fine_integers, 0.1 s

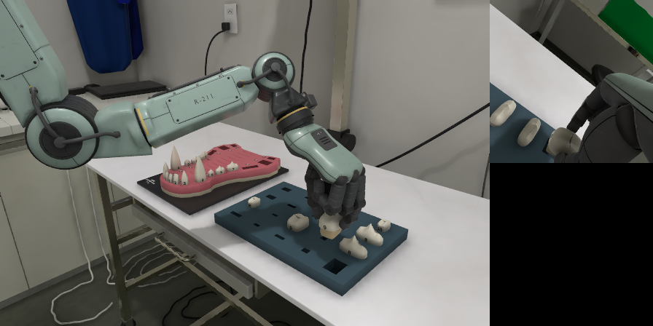R 562 -255 874, 0 0 -100, 22 -98 0, 17, tips 20 30 148, 20 80 150, 8 53 81, -13 49 72. Camera 138 -660 1209, 48 79 -38, 85 -53 -3
56237,-25482,87435,31180,3428,12,1706,1951,3029,14830,2019,8037,14960,838,5252,8059,-1328,4887,7241

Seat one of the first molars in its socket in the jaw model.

58061,-20433,89175,30764,6382,18,227,2018,3931,14652,2099,7206,14741,838,5250,7763,-1329,4994,6981
